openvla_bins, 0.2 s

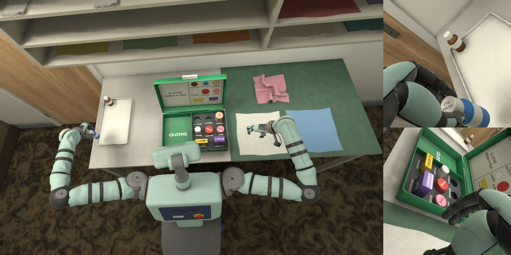R 338 37 1078, 7 39 92, -91 -36 23, 48, tips 13 9 104, 18 69 106, 3 70 105. L -588 27 1187, 7 39 92, 21 90 -39, 18, tips 13 -24 104, 17 -54 105, 3 -55 105. Base. Camera 1209, -7 -39 -92

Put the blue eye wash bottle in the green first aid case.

128 128 128 128 128 128 153 128 128 128 128 128 128 128 128 128 134 124 122 128 128 129 10 128 128 128 128 128 128 128 128 128 128 128 128
